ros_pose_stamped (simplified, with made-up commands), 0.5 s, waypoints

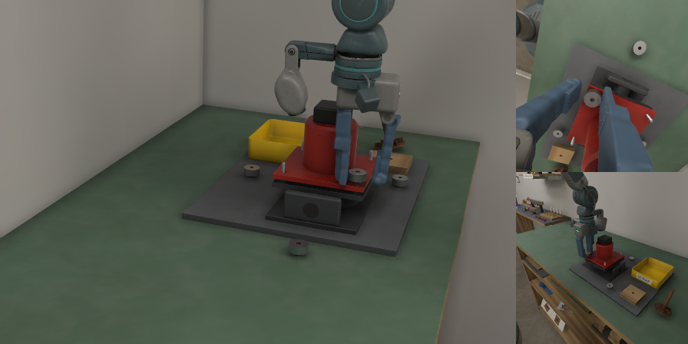R 523 151 88, 0 1 -100, 91 41 1, 34. Camera 40 1086 488, 53 -77 -36, -82 -58 4
pose: {position: {x: 0.5231, y: 0.1515, z: 0.0883}, orientation: {x: 0.545, y: 0.838, z: 0.003, w: 0.000}}
gripper: {position: 0.0340}

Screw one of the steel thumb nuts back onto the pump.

pose: {position: {x: 0.5140, y: 0.1574, z: 0.0883}, orientation: {x: 0.197, y: 0.980, z: 0.001, w: -0.001}}
gripper: {position: 0.0339}
